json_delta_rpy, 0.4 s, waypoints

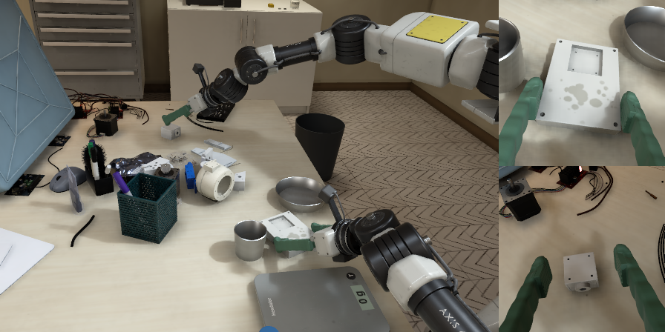R 793 -790 78, 59 -56 -58, -69 -72 0, 74. L 547 -227 25, 31 -75 -59, -93 -38 -1, 90. Camera 818 470 623, -18 -85 -50, -98 18 6

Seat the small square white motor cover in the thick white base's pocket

{"right": {"position": {"x": 25.2, "y": -14.4, "z": -41.9}, "rotation": {"roll": 0.3, "pitch": 0.4, "yaw": 0.0}}, "left": {"position": {"x": -0.1, "y": -0.1, "z": 0.0}, "grip": 0.65}}
